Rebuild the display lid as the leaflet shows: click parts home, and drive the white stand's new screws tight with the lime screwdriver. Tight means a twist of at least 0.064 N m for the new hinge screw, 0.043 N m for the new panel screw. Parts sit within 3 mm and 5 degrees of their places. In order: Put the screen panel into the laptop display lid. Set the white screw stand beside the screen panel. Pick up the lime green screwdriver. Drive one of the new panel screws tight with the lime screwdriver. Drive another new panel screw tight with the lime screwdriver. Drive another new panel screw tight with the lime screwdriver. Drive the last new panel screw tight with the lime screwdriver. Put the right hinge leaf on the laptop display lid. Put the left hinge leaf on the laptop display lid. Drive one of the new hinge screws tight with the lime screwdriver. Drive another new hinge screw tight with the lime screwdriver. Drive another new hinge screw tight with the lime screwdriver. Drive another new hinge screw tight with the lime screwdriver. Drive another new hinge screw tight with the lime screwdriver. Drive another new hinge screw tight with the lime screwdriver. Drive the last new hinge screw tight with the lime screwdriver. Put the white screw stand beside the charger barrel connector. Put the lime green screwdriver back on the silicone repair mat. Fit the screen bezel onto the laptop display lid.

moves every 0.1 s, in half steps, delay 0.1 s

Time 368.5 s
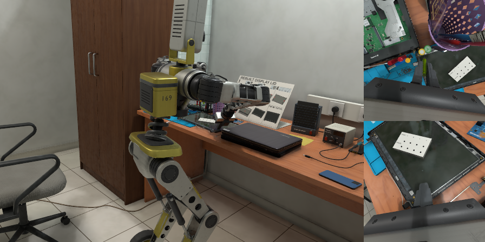C517 R559640683480577561595501530000e590570586 L540614758515599505532500405010e474555714

hold
hold
hold
L500508500
L500516500
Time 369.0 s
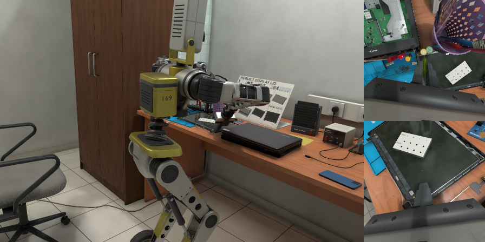C517 R559640683480577561595501530000e590570586 L540615758514599505533500406010e474555714

L500516500
L499512502
L499508502
L500508500
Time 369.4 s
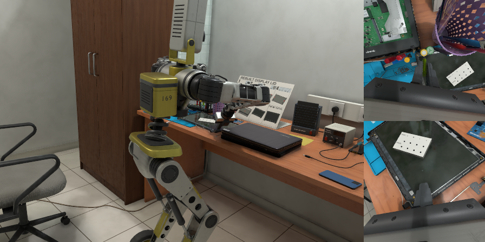C517 R559640683480577561595501530000e590570586 L540618758515599505533500406010e474556714

hold
L500506500502508501500
L500506500506550502500
L500506500513594505500
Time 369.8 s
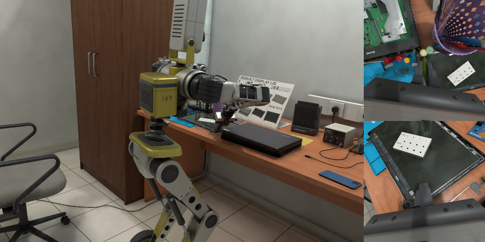C517 R559640683480577561595501530000e589570586 L540618758515599505519502402010e474556714

L500506500517616506500
L500506500517620506500
L500506500516620508500
L501506498517620506500
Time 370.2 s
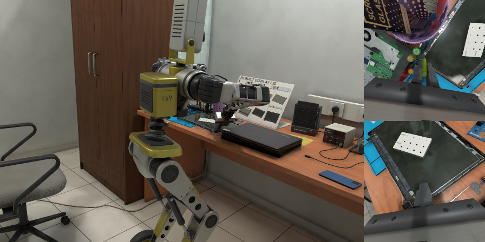C517 R559640683480577561595501530000e589570586 L540618758515599505438513423010e474557714

L500506500517620506500
L498506499517622506500
Re500500500 L498506499517622506500e500496500
L498506499517620506500
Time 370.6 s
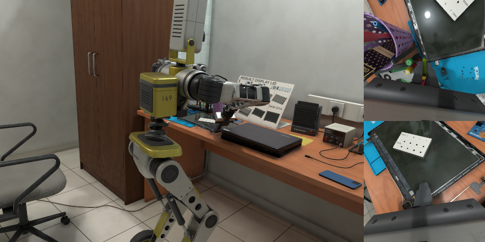C517 R559640683480577561595501530000e590570586 L540618758515599505401515502010e473557714

L498506499518620509500
L498506499518620509500
L497506501516620508500
L497506501517622506500
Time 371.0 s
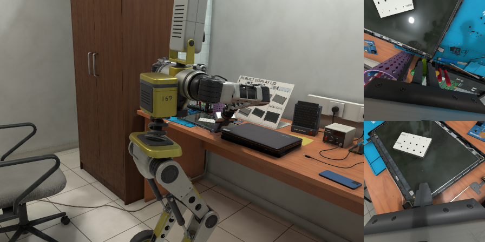C517 R559640683480577561595501530000e590570586 L540618758515599505439505579010e473557714

L497506501517622506500
L497506501518620509500
L497506501518620509500e501496503
Re499508497 L497506503517620506500
